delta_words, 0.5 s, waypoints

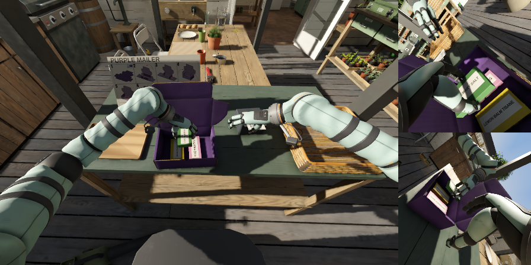R 148 408 347, -21 93 29, -95 -26 14, 64, tips 13 1 104, 18 77 105, 4 78 105. L -57 472 360, 0 100 0, -100 0 -7, 50, tips 12 -8 104, 18 -71 105, 3 -71 106. Base. Head 0 45. Camera 578, 0 78 63, 100 0 0

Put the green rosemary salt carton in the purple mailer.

R right 0 tipaway 0 close 1t500500500i500501500m500500500 L down 36 away 1 close 15t501488499i500506500m500505499 B500500500 E501500
